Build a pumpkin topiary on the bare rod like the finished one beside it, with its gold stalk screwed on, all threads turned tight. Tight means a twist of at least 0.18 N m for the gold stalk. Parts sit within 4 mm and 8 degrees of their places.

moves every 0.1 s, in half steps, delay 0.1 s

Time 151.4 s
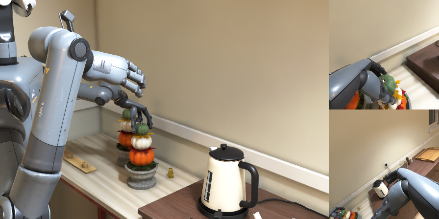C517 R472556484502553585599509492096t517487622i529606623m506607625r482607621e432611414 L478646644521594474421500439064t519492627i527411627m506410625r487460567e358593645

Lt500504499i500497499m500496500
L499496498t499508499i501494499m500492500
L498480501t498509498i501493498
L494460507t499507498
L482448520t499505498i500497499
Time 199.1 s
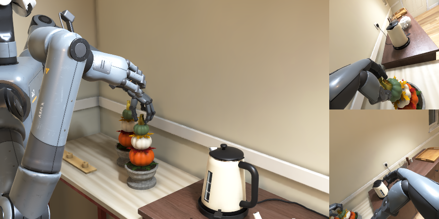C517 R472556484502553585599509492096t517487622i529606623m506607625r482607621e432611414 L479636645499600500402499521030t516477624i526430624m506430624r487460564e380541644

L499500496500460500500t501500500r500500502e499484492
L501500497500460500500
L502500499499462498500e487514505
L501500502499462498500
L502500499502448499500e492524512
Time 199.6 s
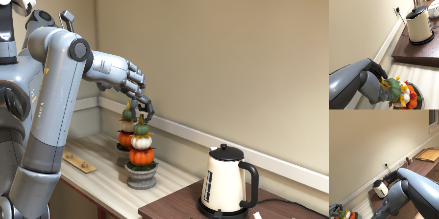C517 R472556484502553585599509492096t517487622i529606623m506607625r482607621e432611414 L478636644499600499401499484030t517477624i526430624m506430624r487460567e378541643

L502500499503420501500
L504498499502398499500
L502500499502388499500
L504500500503386501500
L503502501501386502500
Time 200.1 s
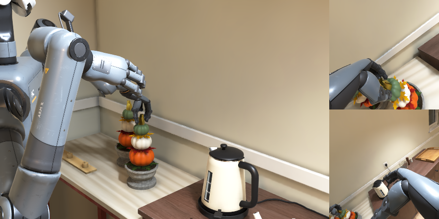C517 R472556483502553585599509492096t517487622i529606623m506607625r482607621e432611414 L479636644500600499446500416030t517477624i526430624m506430624r487460567e387554650

L502502499501384502500
L499502498501384504500e591572504
L499500498501394504500
L501500497501414504500
L499502498500440504500
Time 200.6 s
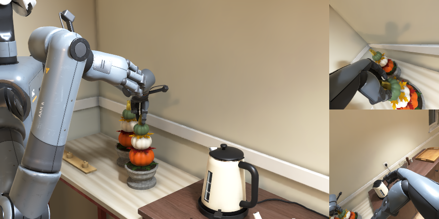C517 R472556484502553585599509492096t517487622i529606623m506607625r482607621e432611414 L479636644501600500544500410030t517477624i526430624m506430624r487460567e408571651

L499500498499470503500
L497500499
hold
hold
L497500499t500495500i500504500m500504500
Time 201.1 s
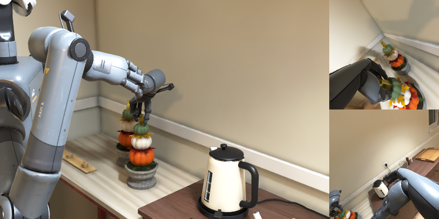C517 R472556484502553585599509492096t517487622i529606623m506607625r482607621e432611414 L479636644500600499561500421030t517477624i526430624m506430624r487460567e410573650

L496502500502500499500t500494500m500505500
L498502501502502499500i500504500m500505500
Lt500499500i500501500m500501500
Lt500495498i500502499m500501499r500500499
L499500498500506500500t501489497i500505499m500504498r500500497
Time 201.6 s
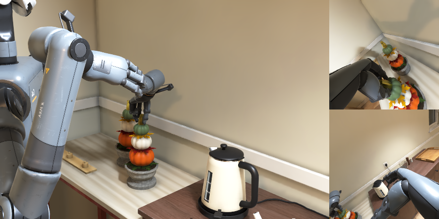C517 R472556484502553585599509492096t517487622i529606623m506607625r482607621e432611414 L479636644500600500561500420022t517472624i525433625m506434625r487460567e410573650

L499500498500526500500t501486496i499507499m500506498
L498498501500552500500t501488496i499507498m500505498r500500497
L498500501497580499500t501488497i499508498m500506498r500500497
L498500501497602499500r500500497
L498498501499612498500r500500497
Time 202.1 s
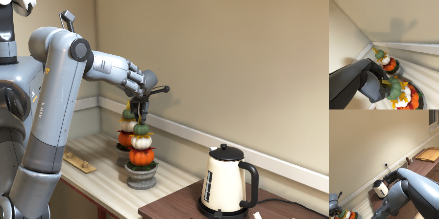C517 R472556483502553585599509492096t517487622i529606623m506607625r482607621e432611414 L479637644500600500517500402019t517470623i525433624m506436624r487460562e398565652

L498500501499614498500r500500497
L500500500498614501500
L498500501498614501500t501487496r500499498
L498500501497612499500e443438468
L498498501497608499500
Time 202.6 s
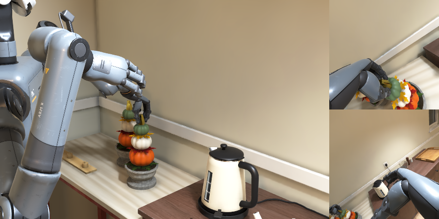C517 R472556484502553585599509492096t517487622i529606623m506607625r482607621e432611414 L478637644499600501422500438019t517470623i525433624m506436624r487459558e379545646

L500498500497578497500r500499499
L500498500497546499500e504476488
L500498500498532501500
L500498500500528500500e515478490
L500498500499528498500
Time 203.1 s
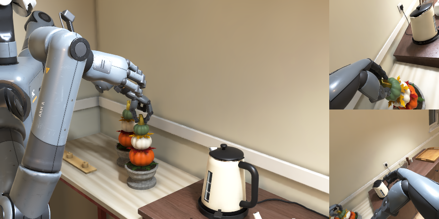C517 R472556484502553585599509492096t517487622i529606623m506607625r482607621e432611414 L478637644499600500400499491019t517470623i525433624m506436624r487458557e379539642

L500498500500528500500
L501498502500528500500
L499498503500532500500
L498498501500540500500
L500498500501546502500
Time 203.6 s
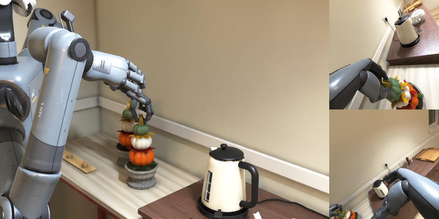C517 R472556483502553585599509492096t517487622i529606623m506607625r482607621e432611414 L478637645500600500402500519019t518470623i525433625m506436624r487458557e380540644

L500498500501548502500
L500498500498548501500
L500498500498560501500
L500498500500586500500
L500498500500598500500
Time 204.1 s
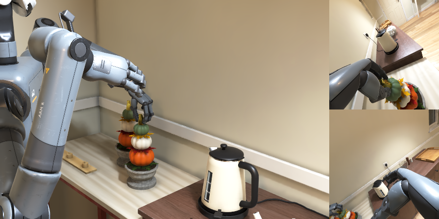C517 R472556484502553585599509492096t517487622i529606623m506607625r482607621e432611414 L478637645500600500424500565019t517470623i525433625m506436624r487458557e386551649

L500498500500584500500
L499498498500558500500
L499498498501528502500
hold
L497498499
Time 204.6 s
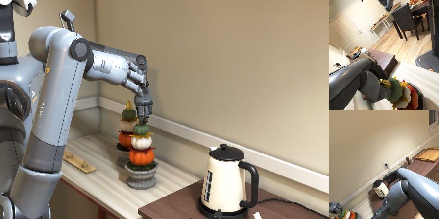C517 R472556484502553585599509492096t517487622i529606623m506607625r482607621e432611414 L478637645500600500470500595019t517470623i525434624m506436624r487458557e394560652

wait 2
Lt500490497i500506498m500503499
L498496501502498499500t500496499i500502499m500501499
Lt500501500i500499500m500499500
L498496501499494498500i500499500m500499500
L497496499500474500500t500502500i500499500m500499500
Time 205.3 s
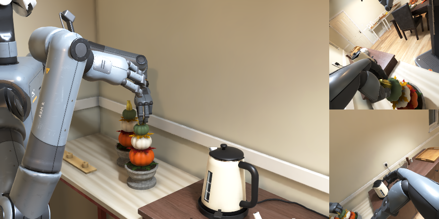C517 R472556484502553585599509492096t517487622i529606623m506607625r482607621e432611414 L478637645500600500469500595022t517472623i525432624m506435624r487458557e393559651

L497498499500448500500t500502500i500498500m500498500
L497500499500418500500t500503500i500497500m500497500
L497500499502402499500i500499500
L499498498502416499500
L499498498499438498500
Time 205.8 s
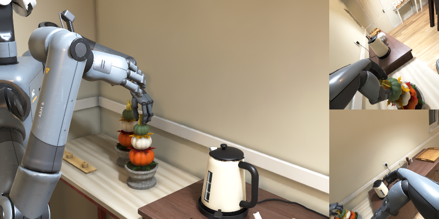C517 R472556484502553585599509492096t517487622i529606623m506607625r482607621e432611414 L478636645500600501418499557028t517475623i526430624m506431624r487458557e382546647

L502500499499450498500
L501502502502452499500t500501500r500501503e500458477
L499500503502456499500m500499500r500501505
L499498496499466498500t500502500r500502506
L501498497499472498500e518466478
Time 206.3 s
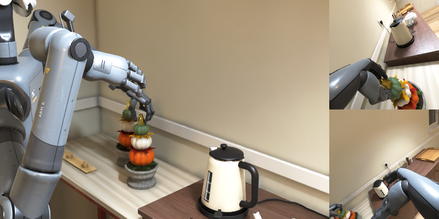C517 R472556484502553585599509492096t517487622i529606623m506607625r482607621e432611414 L478636645500600501401500515029t517476623i526430624m506431624r487459561e383535640

L501500497498476501500r500500503
L499502496498478501500r500500503
L500500500499476498500i500499500m500499500
L501500502499476498500r500500502
L502500499500478500500
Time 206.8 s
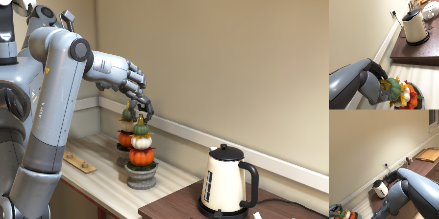C517 R472556484502553585599509492096t517487622i529606623m506607625r482607621e432611414 L478636644500600500400500493031t517477623i526430624m506430624r487460566e380537641

L502500499500478500500
L502500499500476500500
L500500500500460500500
L500500500501428502500
L502500499502400499500
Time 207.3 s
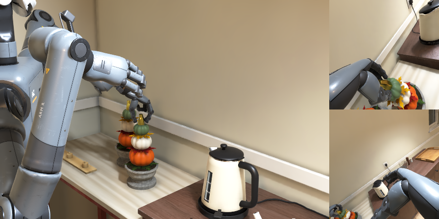C517 R472556484502553585599509492096t517487622i529606623m506607625r482607621e432611414 L478636644500600500407500462031t517477623i526429624m506429624r487460567e379541644

L502500499502388499500
L504500499502386499500
L502500499501386502500
L500502500501386502500
L499502498501386502500e588594506
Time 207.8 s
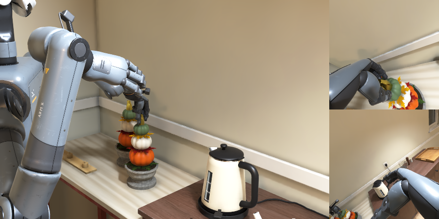C517 R472556484502553585599509492096t517487622i529606623m506607625r482607621e432611414 L479636644502600500487500401031t517477623i526429624m506429624r487460567e395566652

L500500496501394502500
L500500496500414504500
L499502498500440504500e541520491
L498500501501470502500
hold
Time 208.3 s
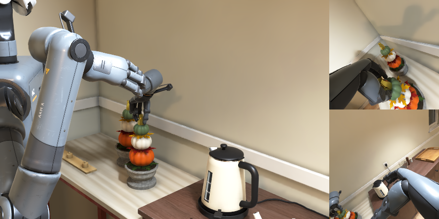C517 R472556484502553585599509492096t517487622i529606623m506607625r482607621e431611414 L479636644500600501560500420031t517477623i526429624m506429624r487460567e409576651

hold
hold
L502502499498500501500t500496500i500504500m500504500e503490501
L502504499e504488499
L502502499498502501500i500504500m500504500e503490501
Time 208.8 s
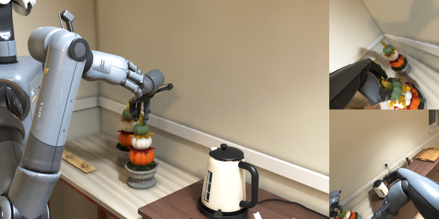C517 R472556484502553585599509492096t517487622i529606623m506607625r482607621e432611414 L479637644500600500561500421027t517475623i526431625m506431624r487460567e409575651

Lt500497500i500504500m500504500e501490502
Lt500497500i500505500m500504500
L499500498499506498500t500501500i500501500m500499500
L499500498499526498500t500495499i500502499m500501499r500500499
L499500498500552500500t501490497i500505498m500504498r500500497
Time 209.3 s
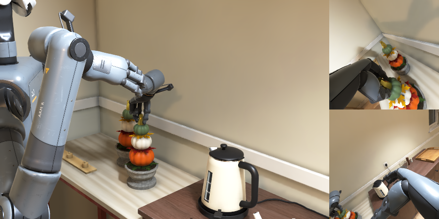C517 R472556484502553585599509492096t517487622i529606623m506607625r482607621e432611414 L479637644500600499557499418023t517473623i525434625m506434624r487460567e408573651

L500500500500580500500t501489497m500505498
L500500500497602499500i500506499r500500497
L498498501497612499500t501489498i499507499m500505499r500500497
L498498501499614498500t501488497i499508498m500506498r500500497
L500500500499614498500r500500497
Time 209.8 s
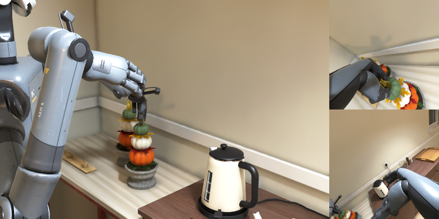C517 R472556484502553585599509492096t517487622i529606623m506607625r482607621e432611414 L479637644500600499475499403020t517471623i525434625m506436624r487460562e389557651

L500500500497614499500t501487497i499508498r500500497
L500498500497612499500m500505499
L498498501497604497500r500499498
L500498500497578497500
L500498500497548499500
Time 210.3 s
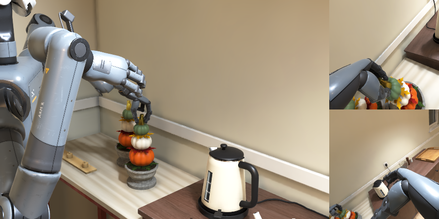C517 R472556484502553585599509492096t517487622i529606623m506607625r482607621e432611414 L478637644499600500405499470019t517471623i525434625m506436624r487459558e378541643

L500498500497532499500m500506498r500499499e508486493
L500500500499528498500t501489497i499508498m500505498
L500498500500528500500t501492498i499506499m500504499r500499499
L501498502500528500500e520482490
L501500502500528500500i499507498
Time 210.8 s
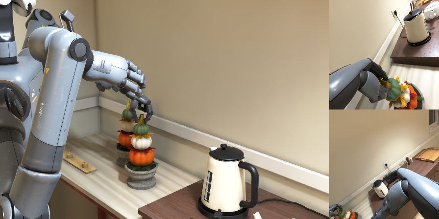C517 R472556484502553585599509492096t517487622i529606623m506607625r482607621e432611414 L478637644500600499400500501020t517471623i525434625m506436624r486458557e381537641

L500500500502530499500t500491498
L500500500500538500500t499489497m500504498
L500500500500544500500t499490497i500506498m500503498
L500500500500548500500
L500498500500550500500t500488497i500507498m500504499
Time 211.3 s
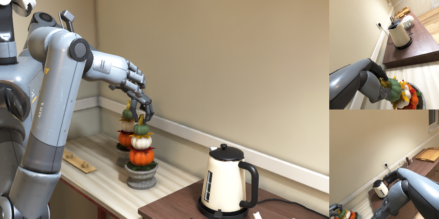C517 R472556484502553585599509492096t517487622i529606623m506607625r482607621e432611414 L478637644501600500406501534019t517472623i525435625m506436624r486457556e381544646

L500498500499560503500t501486496i499508498m500505498
L500500500499584503500
L500500500500598500500
L500498500499586498500
L500498500498562501500
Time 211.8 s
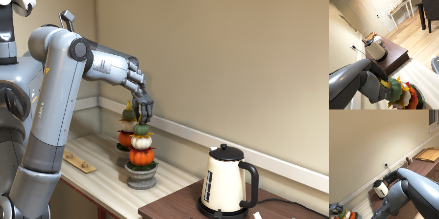C517 R472556484502553585599509492096t517487622i529606623m506607625r482607621e432611414 L478637645501600500451501587019t517471623i525435625m506437624r486457556e391557651

L500498500501532502500
hold
hold
Lt500491498i500506498m500503499
hold
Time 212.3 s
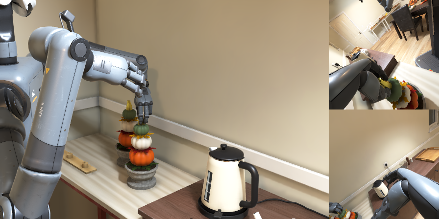C517 R472556484502553585599509492096t517487622i529606623m506607625r482607621e432611414 L478637645500600500470500595020t517472623i525435625m506436624r486457556e394561652

hold
hold
L500496500
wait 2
L498496501t500494498i500504499m500502499
L498496501500498500500t500499500i500501500m500501500
Lt500501500i500499500m500499500
L498496501500494500500t500502500i500499500m500499500
L498498501500474500500t500502500i500498500m500498500
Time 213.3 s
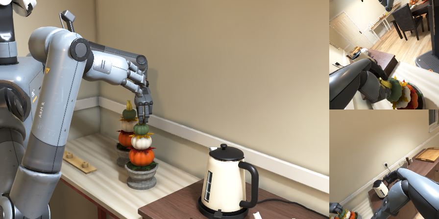C517 R472556484502553585599509492096t517487622i529606623m506607625r482607621e432611414 L478636645500600500468500595022t517473623i525433625m506435625r486457556e393560651

L497500499500448500500t500503500i500498500m500497500
L497500499500420500500t500503500i500497500
L497500499502402499500m500497500r500501504
L497500497500414500500r500501505
L499500496500438500500m500498500r500501505
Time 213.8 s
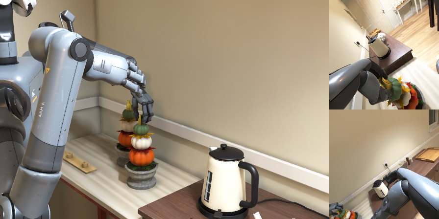C517 R472556484502553585599509492096t517487622i529606623m506607625r482607621e432611414 L478636645500600500418500557029t517476623i526429625m506431625r487458559e382546647

L500500500500450500500r500501505
L501502502500450500500r500501505
L501500502502454499500e511452472
L499498498501464497500
L500498496499474498500r500500501e522460474
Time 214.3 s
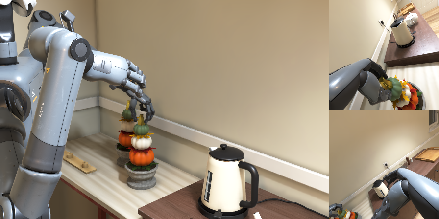C517 R472556484502553585599509492096t517487622i529606623m506607625r482607621e432611414 L478636645500600501401500514030t517477623i526429625m506429625r487460566e383535640

L500500496498476501500
L499502498498476501500
L501502502499476498500
L501500502499474498500
L500498500500474500500
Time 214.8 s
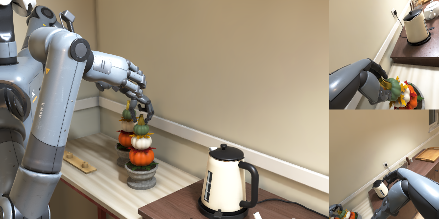C517 R472556484502553585599509492096t517487622i529606623m506607625r482607621e432611414 L478637644500600500400500491031t517477623i526429625m506429625r487460567e380537642

L501498497500476500500
L502500499500468500500
L502502499501434502500
L502500499501402502500
L502500499502388499500
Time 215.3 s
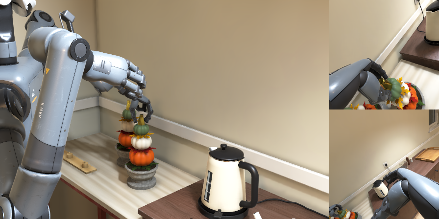C517 R472556484502553585599509492096t517487622i529606623m506607625r482607621e432611414 L478637644500600499414499449031t517477623i526429625m506429625r487460567e380544645

L502500499503386501500
L502500499501386502500
L502500499501386502500
L500502500501384504500e587598510
L499502498501390504500
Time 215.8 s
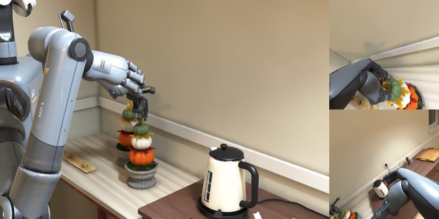C517 R472556484502553585599509492096t517487622i529606623m506607625r482607621e432611414 L479636644502600499504499400031t517477623i526429625m506429625r487460567e398569652

L499500496501410504500
L499500498499434503500e548522491
L499500498499464503500
hold
hold
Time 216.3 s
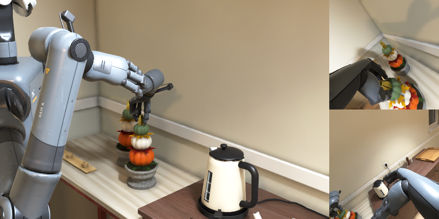C517 R472556484502553585599509492096t517487622i529606623m506607625r482607621e432611414 L479636644500600500561500421031t517477623i526429625m506429625r487460567e409576651

hold
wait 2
L500502500
hold
L499502503
hold
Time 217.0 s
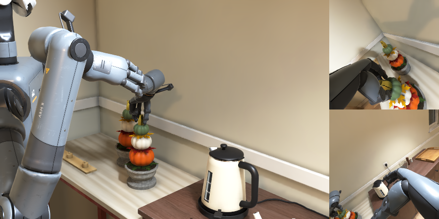C517 R472556484502553585599509492096t517487622i529606623m506607625r482607621e432611414 L479637644500600500561500421031t517477623i526429625m506429625r487460567e409576651

L500500500
Li500502500m500501500
Lt500496500i499506500m500505500
hold
L502498499t500496500i499506500m500505500e500490500
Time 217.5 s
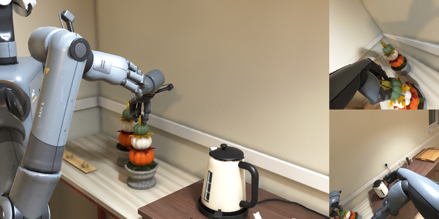C517 R472556484502553585599509492096t517487622i529606623m506607625r482607621e432611414 L479637644500600500561500421024t517474623i525434625m506433625r487460567e409576651

L502500499502502499500t500496500i500502499m500504500e504484500
Lt501500500i500503499m500501500
Lt501495499i500505499m500503499r500500499
L501500497497516499500t501489497i499507498m500505497r500500497
L499500498497540499500t501487496i499508498m500507497
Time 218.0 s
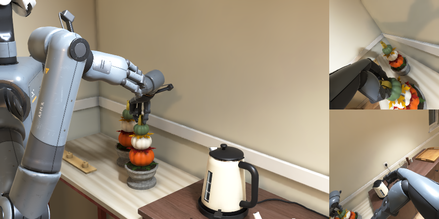C517 R472556484502553585599509492096t517487622i529606623m506607625r482607621e432611414 L479637644500600500557500418020t517472623i525435625m506435625r487460565e408573651

L499500498500570500500r500500497
L499500498500596500500r500500497
L499498498499610498500r500500497
L499498498499612498500t500489497r500500497
L500498500499614498500
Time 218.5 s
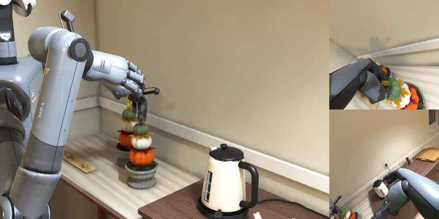C517 R472556484502553585599509492096t517487622i529606623m506607625r482607621e432611414 L479637644500600500474500404019t517471623i525436625m506435624r487459560e391559651

L498498501499614498500r500499497
L497498499498614501500
L497498499498614501500
L498498501497594499500r500499499
L498498501497562497500e490486491
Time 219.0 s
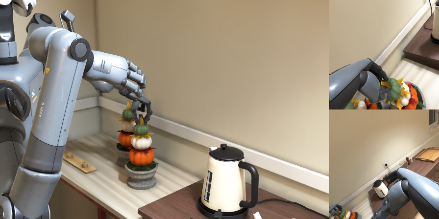C517 R472556484502553585599509492096t517487622i529606623m506607625r482607621e432611414 L478637644499600501404500473019t517471623i525436625m506435624r487458557e378541644

L498498501497542499500
L499498503500536500500
L499498503500536500500
L499498503500536500500
L499498503502538499500
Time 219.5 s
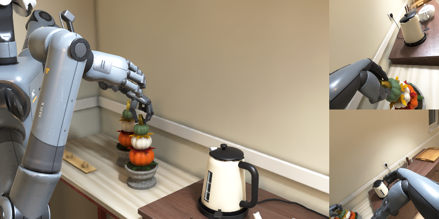C517 R472556483502553585599509492096t517487622i529606623m506607625r482607621e432611414 L478637644500600500400500509019t517472623i525436625m506436624r487458557e380540643

L499498503500542500500
L501498502500544500500
L501498502500546500500
L501498502501546502500
L501498502501554502500
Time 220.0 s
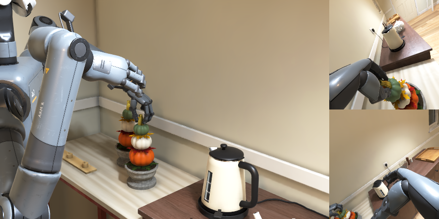C517 R472556484502553585599509492096t517487622i529606623m506607625r482607621e432611414 L478637644501600500412501548019t517472623i525436625m506436624r487458557e381546647

L501498502501580502500
L501498502500596500500
L501498502498586501500
L501496502498564501500
L501496502501534502500
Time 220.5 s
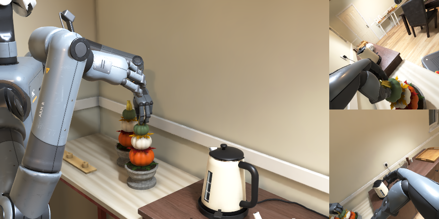C517 R472556484502553585599509492096t517487622i529606623m506607625r482607621e432611414 L478637644501600499465501594019t518472623i525436625m506436624r487458557e392558651

hold
hold
hold
Lt499492498i500505498m500504498
L500496504t500498500i500501500m500501500
Lt500501500i500499500m500499500
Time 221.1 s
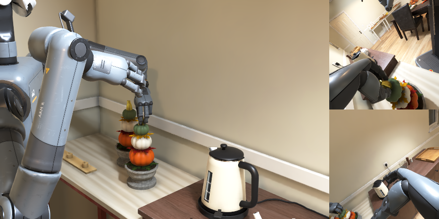C517 R472556484502553585599509492096t517487622i529606623m506607625r482607621e432611414 L478637645500600500469500595020t518472623i525435625m506435624r486458557e394559651

L500496504503494501500t500502500i500499500m500499500
L501496502503472501500t500502500i500499500m500499500
L500500500500448500500t500503500i500499500m500498500
L496500501500420500500i500498500m500497500
L496500501502402499500t500501500
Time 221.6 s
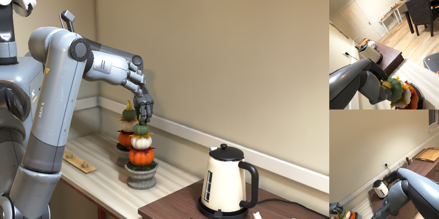C517 R472556484502553585599509492096t517487622i529606623m506607625r482607621e432611414 L479636645499600500436499577027t518475623i525431625m506432625r487458557e387553650

L497500499502416499500i500499499
L499500496499440498500
L499502498500452500500
L500502500500454500500t500501500i500498500m500499500r500501504
L501500502500454500500r500501505
